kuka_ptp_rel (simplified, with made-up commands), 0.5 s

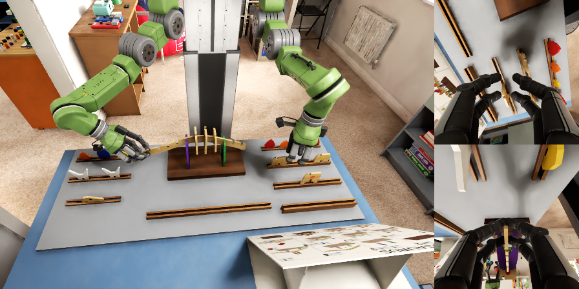R joints 34 -6 72 19 163 137 -82, 455 -291 85, 0 65 -76, -100 0 0, 0, tips 18 -5 145, 18 4 145, -18 7 146, -18 -8 146. L joints 1 -1 78 26 47 -129 25, 556 204 150, -1 -1 -100, -93 36 0, 18, tips 19 17 146, 18 -17 147, -18 -17 147, -18 17 146. Torso joints 757. Base. Camera 987 -115 698, -67 10 -74, 11 99 4

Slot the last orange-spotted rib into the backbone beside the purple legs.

R: PTP_REL {A1 0.02, A2 -0.08, A3 0.08, A4 0.02, A5 -0.02, A6 0.03, A7 -0.04}
L: PTP_REL {A1 6.32, A2 9.09, A3 -9.63, A4 -4.15, A5 -4.93, A6 7.47, A7 5.32}
L: GRIP(17.8)
